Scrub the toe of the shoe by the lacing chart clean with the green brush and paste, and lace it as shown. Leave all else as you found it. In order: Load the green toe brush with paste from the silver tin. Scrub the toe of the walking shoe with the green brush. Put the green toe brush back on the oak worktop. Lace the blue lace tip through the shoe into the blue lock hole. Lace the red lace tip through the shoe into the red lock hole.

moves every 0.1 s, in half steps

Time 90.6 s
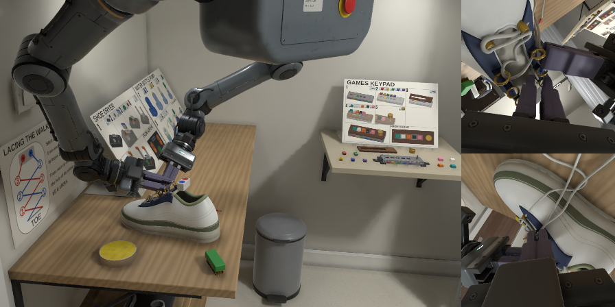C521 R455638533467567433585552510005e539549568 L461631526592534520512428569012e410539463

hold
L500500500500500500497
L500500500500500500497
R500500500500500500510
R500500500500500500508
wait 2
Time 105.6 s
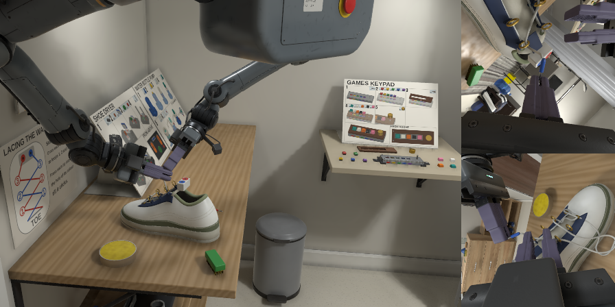C521 R458622531454550426464566566016e552540579 L464617510587543522526419553002e394523445

R503488506502476535500 L493502507517526516500e502484532
R504488504502478532500 L493502507519526515500e502482532
R506488505502478532500 L495502506519526515500e504482534
R504488507502476535500 L492502506517526516500e504484528
R504488504502476535500 L492502506517526516500e505486527
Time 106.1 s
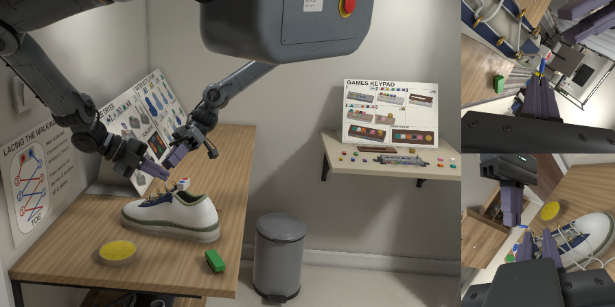C521 R459619532458537417431546556016e548538580 L461618512584554509549418529002e395519454

R504488501501476534500 L495502506519526515500e505486527
R506488503501476534500 L496502507519528515500e507484528
R504490501502478535500 L492502506517528516500e507484528
R504490501502478535500 L493500507517526516500e505484521
R503492500502476532500 L495502506519526515500e505488518
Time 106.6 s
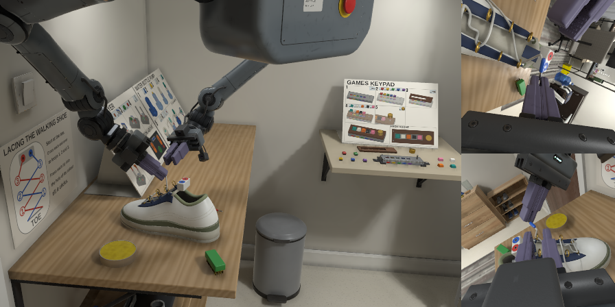C521 R461616533467525409409518538016e540536579 L460619514576565499565424500002e397515462

R501492499502478532500 L495502506519526515500e505488518
R501492496501482528500 L493502507517526516500e506484520
R503496491502486521500 L495502506517526516500e506486520
R498498479500492511500 L495502506519526515500e505490513
R495500470 L493502504517524514500
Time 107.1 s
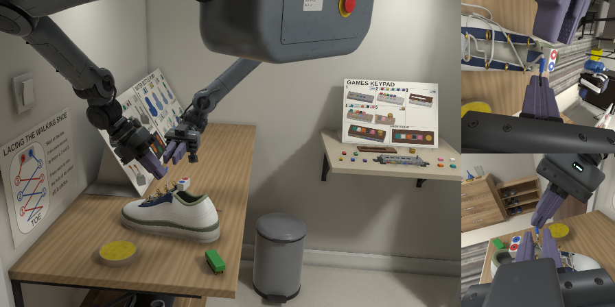C521 R461614530475520405403499526016e533535577 L458619515564576494572437470002e398512466

R496502477 L497500503510514510500
hold
hold
hold
hold
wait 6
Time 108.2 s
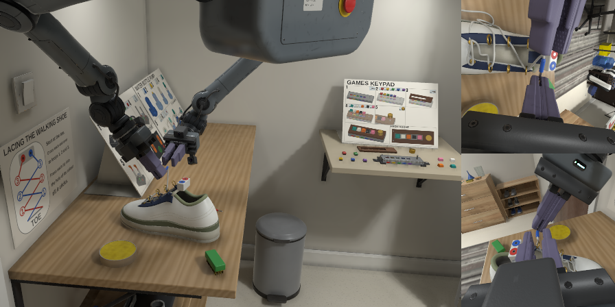C521 R460614528475520405403500526016e533536576 L458619516562578493572440465002e398510468

hold
R500500497500500500497
R498502487500500500497
R498502476
R496504472
R495504476
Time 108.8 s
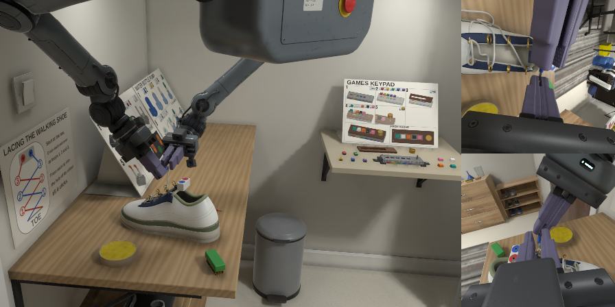C521 R460615523475520405403500526013e533537576 L458619516562578493572440465002e398510468

R497502486 L499500501
hold
R500500500 L500500500
R500500500500502500487
hold
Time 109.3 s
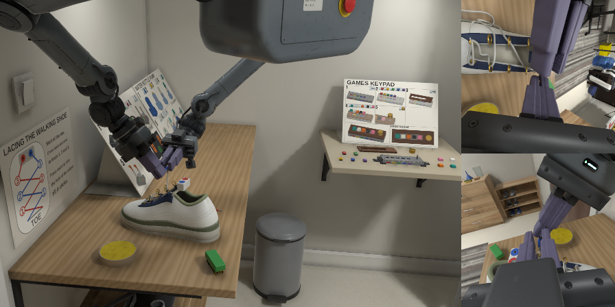C521 R459615522474520406404500527013e534537575 L458619516562578493572440465002e398510468

hold
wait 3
L500500500500500500510
hold
hold
hold
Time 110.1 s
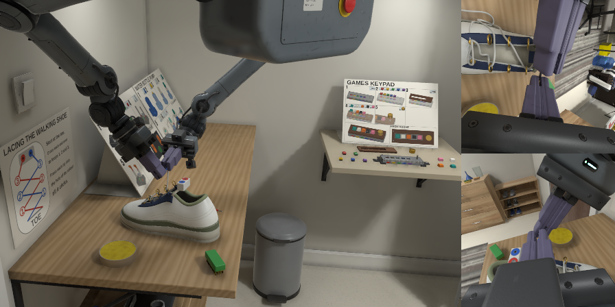C521 R459615522474520406404500527005e534537576 L458619516562578493572440465004e398510468

hold
hold
L497498500
L487490499499498499500
R500498500 L479482496498496496500
R499488499503500500500 L479488494491490489500
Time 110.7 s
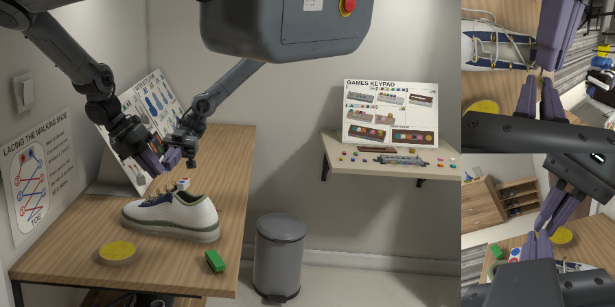C521 R460615522474520406404500527005e534537576 L455617515563577494572439467012e397509466

R499474499506500500500 L484502491485482481500
R500458500508500497500 L491510489482478478500
R498444496510500495500 L494514486482476478500
R497434486513500495500 L493516487482476478500
R495426476515500495500 L492516485482478478500
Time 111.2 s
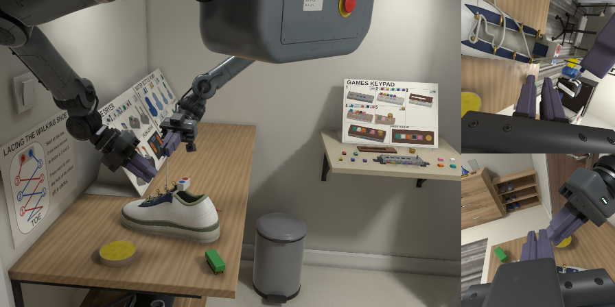C521 R459603520474529408404500527005e540528583 L452619512578562497562422492012e397517460

R493426469515500495500 L491516483482478478500
R490428464515500495500 L490514485482476478500
R490428458515500495500 L491512483484476479500
R490428458515500495500 L490510482485476481500
R492428459515500495500e486454512 L482510475487472485500
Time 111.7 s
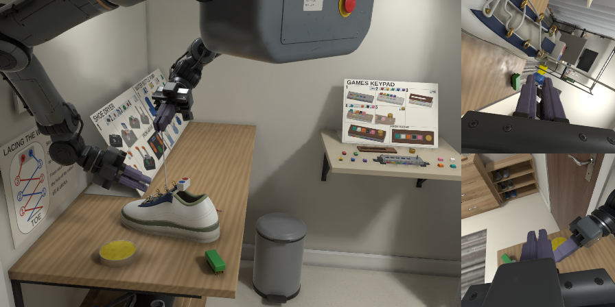C521 R457584511475543413404500528005e542517589 L450623508588547506546412515012e398527452

R490430461515500495500 L476508470488468489500
R490436461514500494500 L475506465490466490500
R492446465513500495500 L475500465490466490500
R494456475508500497500 L476496464490466490500
R495468482506500497500 L478494465490466493500
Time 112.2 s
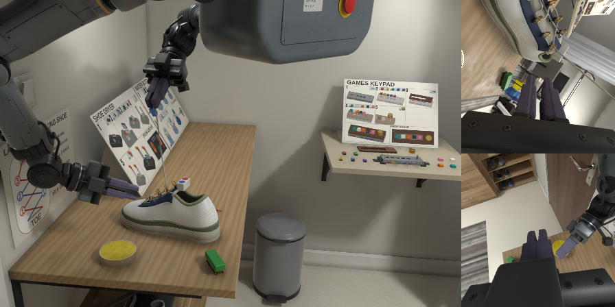C521 R454566500477556420404501528005e536507590 L443624498587539531526411538012e396531430

R498484490504500498500 L480488462489470503500
L482482461489474514500
R500500500 L485476464489478520500
R500500500 L491474466491484519500
L495484482495492511500
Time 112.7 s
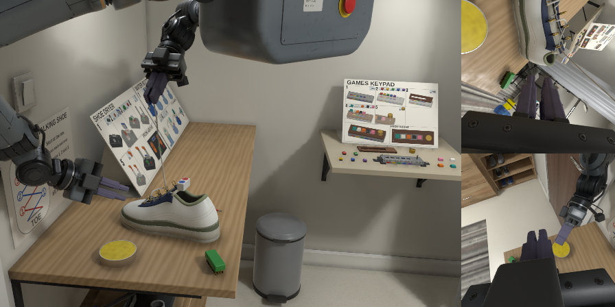C521 R454564499477558421404501528005e535505590 L439619488572552545525419553012e395522406

L498494496
hold
L500500500
hold
hold
hold
